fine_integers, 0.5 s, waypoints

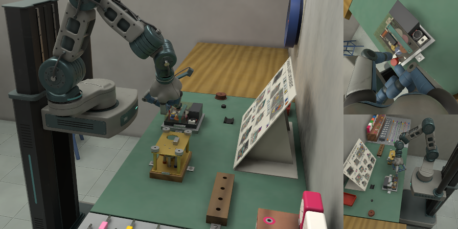R 318 21 80, -7 45 -89, 2 -89 -45, 14, tips 0 -41 157, -23 0 98, 0 -8 141, -21 0 124. Base. Camera 650 -1205 617, -23 89 -40, 97 26 2
31824,2060,7967,-26703,-493,828,1409,0,-4140,15720,-2335,0,9843,0,-831,14128,-2110,0,12439,0,0,0

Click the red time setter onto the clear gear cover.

31863,2691,7167,-26657,-495,772,1382,0,-4113,15719,-2341,0,9815,0,-861,14101,-2091,0,12421,-1,0,8
